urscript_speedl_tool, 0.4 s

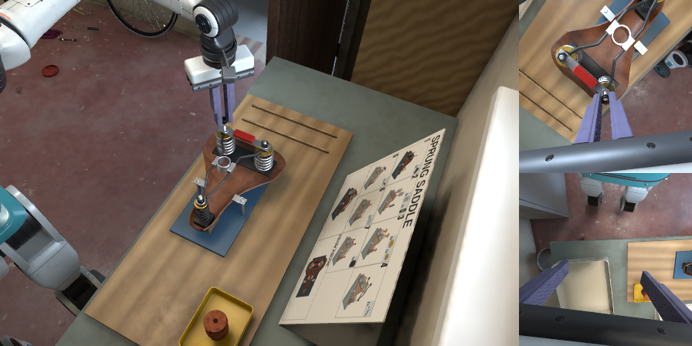R -385 481 163, 0 100 0, 61 0 79, 128. L -66 684 641, 0 100 0, -91 0 -41, 14. Base. Camera 870, 2 81 58, 100 -2 0

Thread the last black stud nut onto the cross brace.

speedl(in_tool([0.000, 0.000, 0.000, 0.00, 0.00, 0.00]), a=5) # right
rq_move(0) # right
speedl(in_tool([0.000, 0.000, 0.014, 0.00, 0.00, -0.32]), a=5) # left
rq_move(255) # left
set_base([0.000, 0.000, 0.000])
